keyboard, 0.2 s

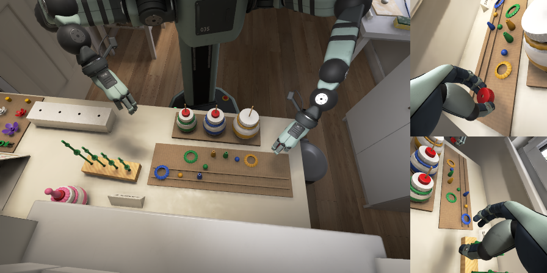R -224 519 381, 1 100 -1, 71 -1 -70, 45, tips 12 11 105, 20 68 105, 5 68 105, -8 34 55. L 264 641 305, 0 100 -2, 69 1 72, 23, tips 13 -21 104, 20 -57 105, 6 -56 105, -8 -35 48. Base. Camera 1478, 2 88 47, 100 -2 0

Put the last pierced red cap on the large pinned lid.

L> a18 r34 w19 e2 x15 index 0 1 0 middle -1 1 -1 ring 0 -1 -1
